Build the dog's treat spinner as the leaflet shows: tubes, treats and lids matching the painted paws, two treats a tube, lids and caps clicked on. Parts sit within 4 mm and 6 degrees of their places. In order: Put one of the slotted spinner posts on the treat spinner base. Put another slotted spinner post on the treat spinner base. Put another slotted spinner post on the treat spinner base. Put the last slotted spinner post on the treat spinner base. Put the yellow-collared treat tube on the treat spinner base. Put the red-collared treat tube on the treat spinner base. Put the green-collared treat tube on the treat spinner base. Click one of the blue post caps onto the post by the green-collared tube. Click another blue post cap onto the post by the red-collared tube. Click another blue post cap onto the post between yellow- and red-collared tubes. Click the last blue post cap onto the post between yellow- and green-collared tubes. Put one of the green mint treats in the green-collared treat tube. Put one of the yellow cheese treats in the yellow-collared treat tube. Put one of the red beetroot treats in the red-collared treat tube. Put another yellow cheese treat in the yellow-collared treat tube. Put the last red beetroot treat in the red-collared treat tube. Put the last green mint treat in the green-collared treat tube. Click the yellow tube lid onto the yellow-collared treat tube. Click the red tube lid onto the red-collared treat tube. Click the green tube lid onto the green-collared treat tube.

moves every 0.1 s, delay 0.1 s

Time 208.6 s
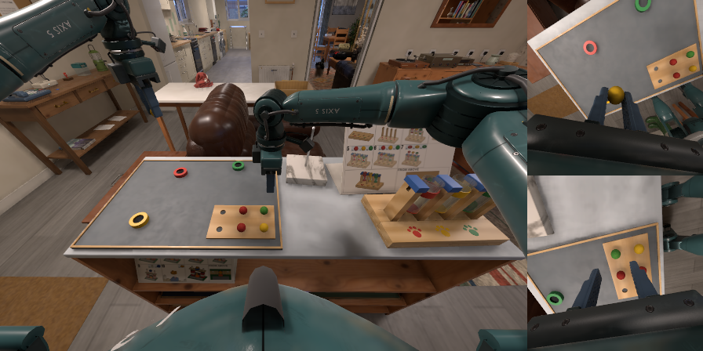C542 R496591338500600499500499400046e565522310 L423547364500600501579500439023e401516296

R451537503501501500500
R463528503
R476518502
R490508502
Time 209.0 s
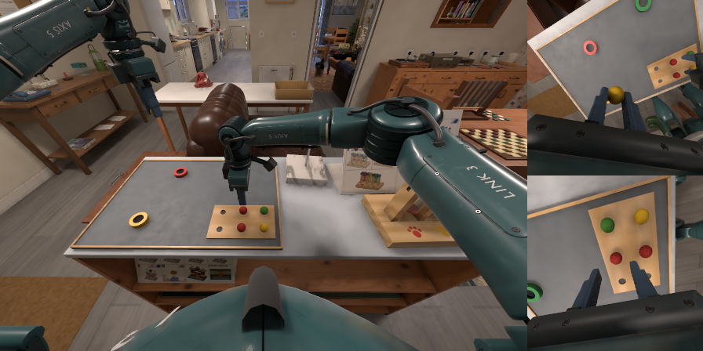C542 R480602338501600499499499400046e548531311 L423547364500600501579500439023e402516296

R497503501
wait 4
R501500501
hold
hold
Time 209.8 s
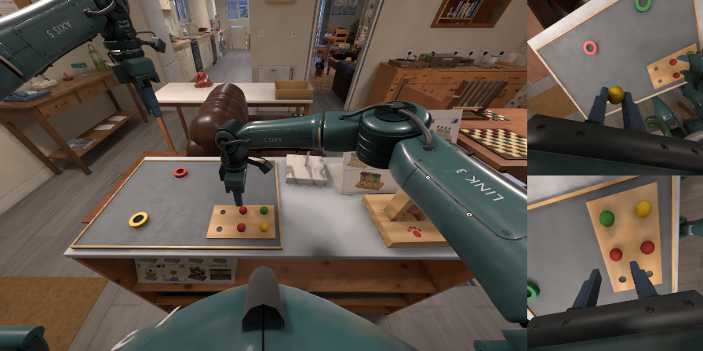C542 R479603339500600500500500400046e547531311 L423547364500600501579500439023e401516296

hold
R501507499
R501516499
R501525498
R500529498500499501500
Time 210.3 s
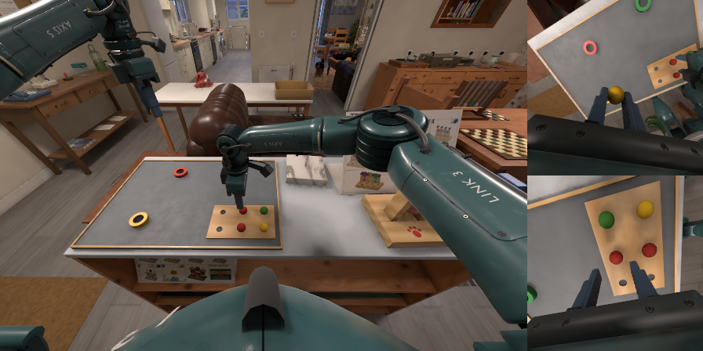C542 R480609338500600500499500400046e547534311 L423547364500600501579500439023e401516296

R500527499
R501523500
R500515500
R500509500
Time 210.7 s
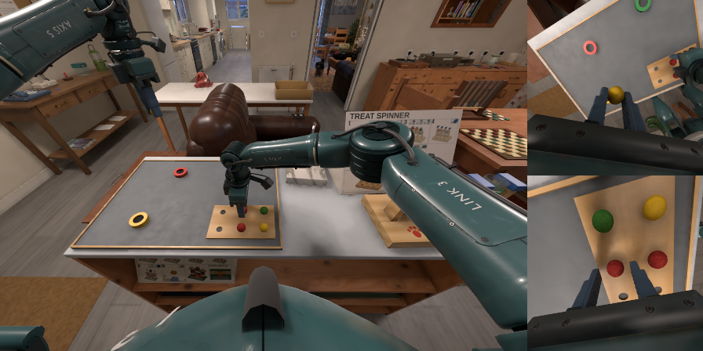C542 R480618338500600500500500400046e547539311 L423547364500600501579500439023e401516296

R500504500
hold
hold
R500500500501500500460
R500500500501500500460
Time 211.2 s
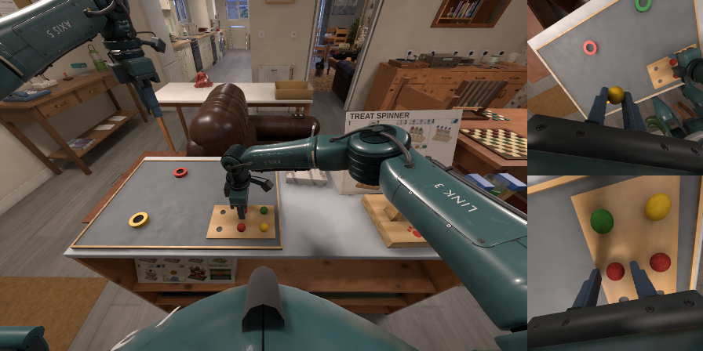C542 R480619338500600500500500400046e547540311 L423547364500600501579500439023e401516296

R500500500500500500460
R500500500499500500463
hold
hold
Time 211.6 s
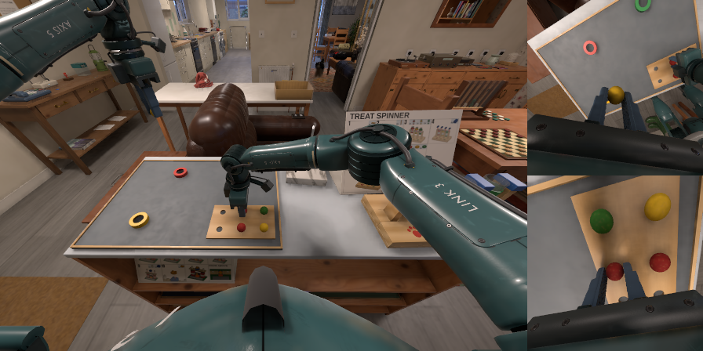C542 R480619338500600500500500400025e547540311 L423547364500600501579500439023e401516296

hold
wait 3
R499501499
hold
hold
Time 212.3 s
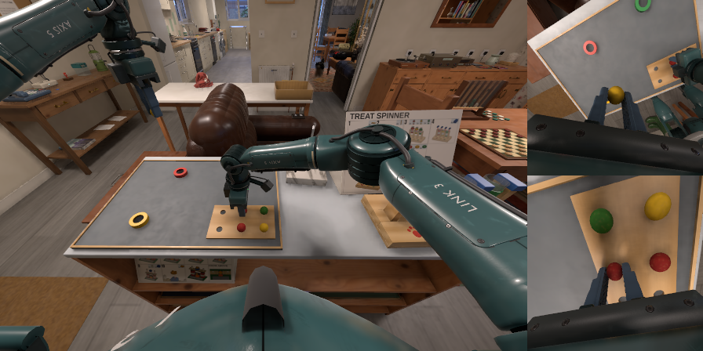C542 R480620338500600500500500400023e546540311 L423547364500600501579500439023e401516296

hold
R503484500
R509468500
R524455499
R539453497
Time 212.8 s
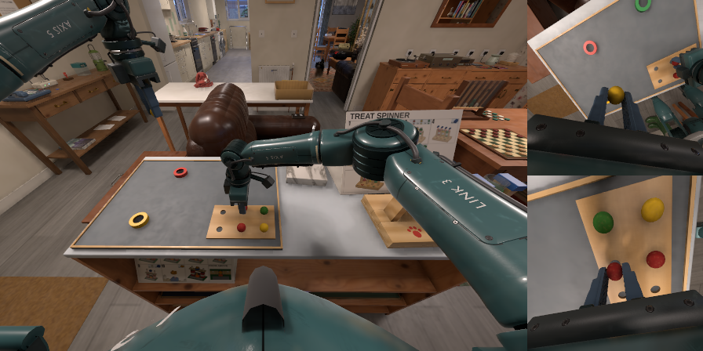C542 R482611338499600500501500400023e553533311 L423547364500600501579500439023e402516296

R547450498e549464495
R548450498
R548450497
R548451497
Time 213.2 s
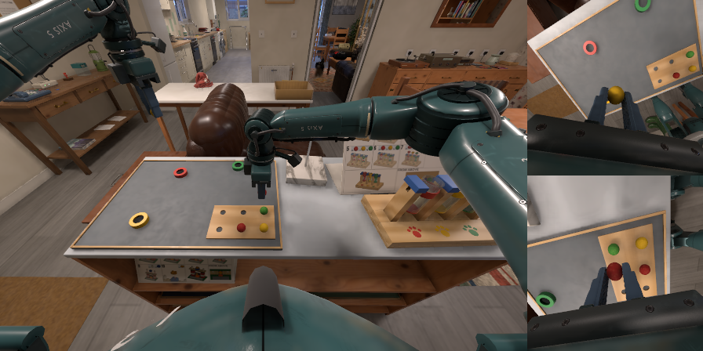C542 R498594337499600501500501400023e568523309 L423547364500600501579500439023e401516296

R550454497499499500500
R553461497
R557470497
R560479497
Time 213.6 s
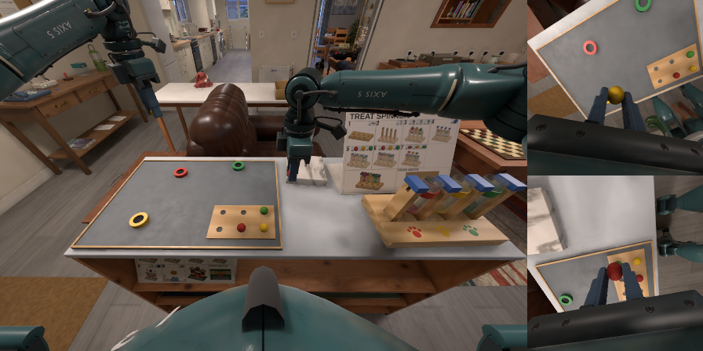C542 R519575336499600500501501400023e587515302 L423547364500600501579500439023e401516296

R564488497500499499500e545501470
R567496497e543503467
R569499497
R569500497
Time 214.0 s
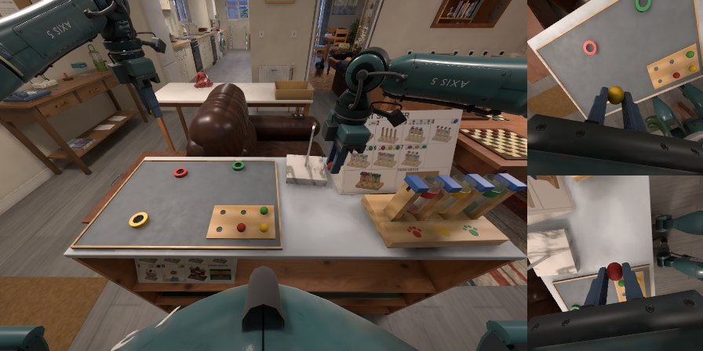C542 R549569335500600501502501400023e610515286 L423547364500600501579500439023e401516296

R569500497
R569501497499499500500
R569501497
R568501497e520511468
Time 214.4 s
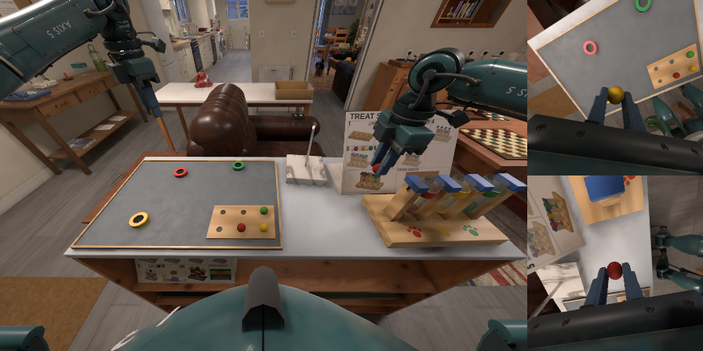C542 R574569335499600500503501400023e620520275 L423547364500600501579500439023e401516296

R566500497e515507472
R562500497
R546500498
R530501499
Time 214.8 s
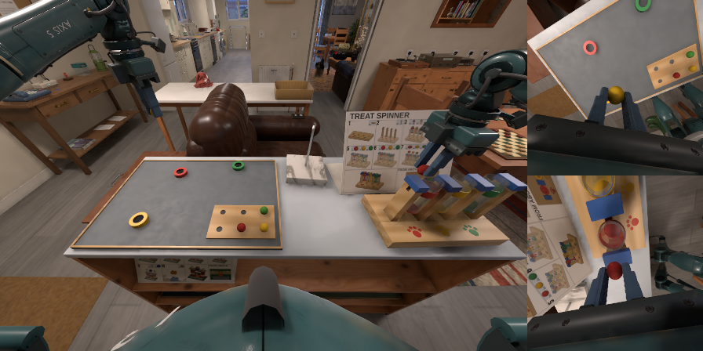C542 R604569333499600500503500400023e628524262 L423547364500600501579500439023e401516296

R514500500
hold
hold
R499500500
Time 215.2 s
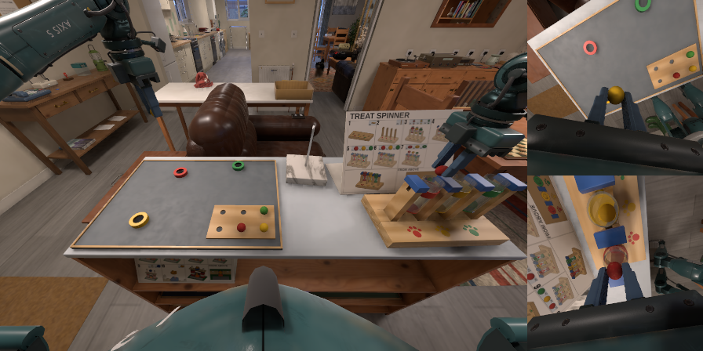C542 R609569333500600500503500400023e628525261 L423547364500600501579500439023e402516296

hold
R500504498
R501507496
R501512496
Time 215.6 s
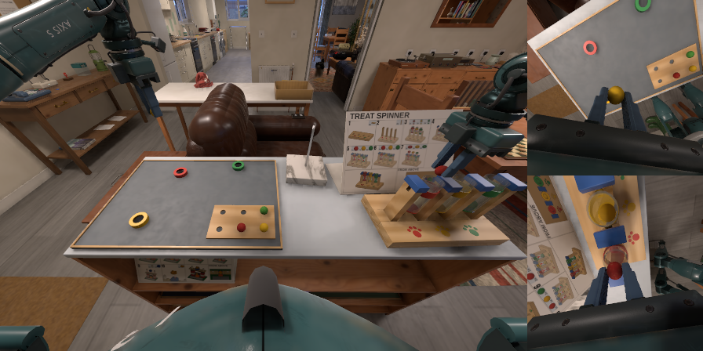C542 R609570333500600500503500400023e629526260 L423547364500600501579500439023e402516296

R501513496
R500512497
R500508499500500500519
R500504500
